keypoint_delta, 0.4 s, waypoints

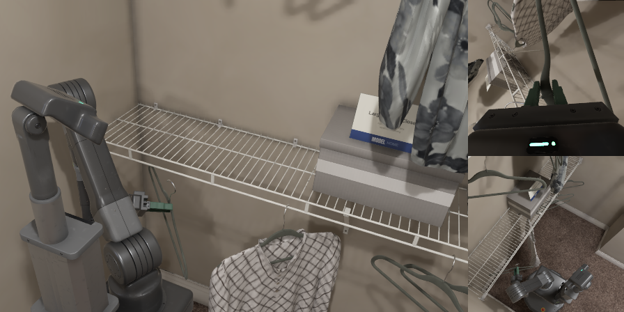R -161 916 1102, 96 21 21, -29 76 58, 25. Camera 1813, 3 54 84, 100 -6 0

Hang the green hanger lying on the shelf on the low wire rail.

R513493536501490465514489456
